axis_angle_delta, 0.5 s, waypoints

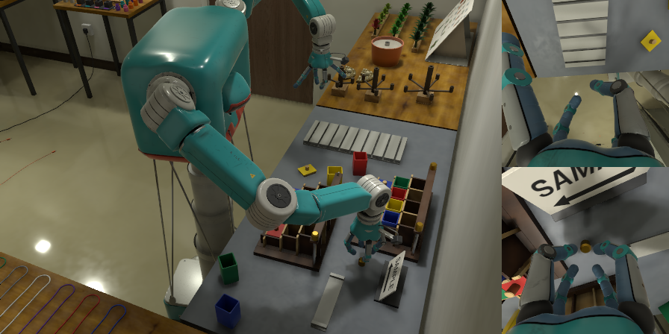R 509 -224 53, -1 -2 -100, -98 -20 1, 35, tips 0 -24 123, 24 0 123, 0 24 123, -25 0 123. L 325 386 229, -1 0 -100, 48 -88 0, 23, tips 0 18 123, 96 0 108, 0 -18 123, -92 0 112. Base. Camera 434 -1110 1045, -19 76 -62, 98 21 -5

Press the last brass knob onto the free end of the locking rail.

right position: -0.1 0.1 -3.6; rotation: -0.38 -0.56 -0.73 0.7; index: 0.0 0.0 0.0; middle: 0.0 0.0 0.0; ring: 0.0 0.0 0.0
left position: 0.0 0.0 0.0; gripper: 2.3; index: 0.0 0.0 0.0; middle: 0.0 0.0 0.0; ring: -0.3 0.0 -0.3
base: 0.0 0.0 0.0
